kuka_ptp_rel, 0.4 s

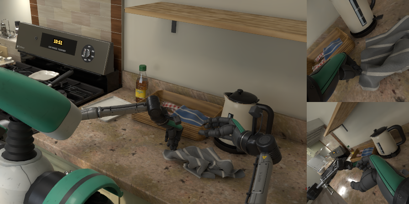R joints 75 77 -49 90 -31 59 -162, 531 -270 1147, -18 95 -26, 98 18 -1, 50, tips 15 14 125, 21 79 126, 4 79 126, -12 80 122, -28 81 109. L joints 96 0 -78 51 60 -68 41, 671 -89 936, -6 -4 -100, -97 23 5, 0, tips 13 -44 125, 20 -50 125, 3 -49 126, -13 -47 122, -27 -49 109. Torso joints 201. Base. Camera -314 -604 1638, 77 48 -42, 55 -84 4

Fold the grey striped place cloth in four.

R: PTP_REL {A1 0.00, A2 -0.06, A3 -0.02, A4 -0.08, A5 -0.03, A6 0.02, A7 -0.02}
R: GRIP(49.9)
L: PTP_REL {A1 1.15, A2 -0.40, A3 0.95, A4 -0.58, A5 0.47, A6 -1.25, A7 -0.68}
L: GRIP(0.5)
L: SET_thumb({thumb_x -1.1, thumb_y 12.2, thumb_z 4.8})
L: SET_index({index_x 1.1, index_y -7.1, index_z 2.8})
L: SET_middle({middle_x 0.4, middle_y -3.1, middle_z 1.2})
L: SET_ring({ring_x 0.0, ring_y -1.5, ring_z 0.0})
L: SET_little({little_x 0.0, little_y -2.0, little_z 0.0})
